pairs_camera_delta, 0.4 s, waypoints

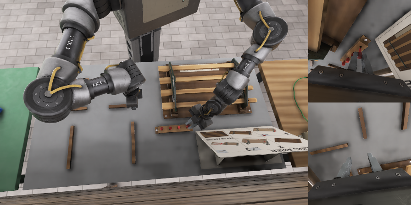R -98 -1 826, -3 36 93, -7 -93 36, 48. L 180 115 875, -39 52 76, 49 82 -30, 14. Base. Camera 920, 2 -36 -93

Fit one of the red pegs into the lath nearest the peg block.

R: position x=+0 y=+0 z=+0 | L: position x=+55 y=-37 z=-36 rotation rx=+0.0 ry=+0.8 rz=+2.5 grip=-14 | base forward=+0 left=+0 turn_left=+0.0
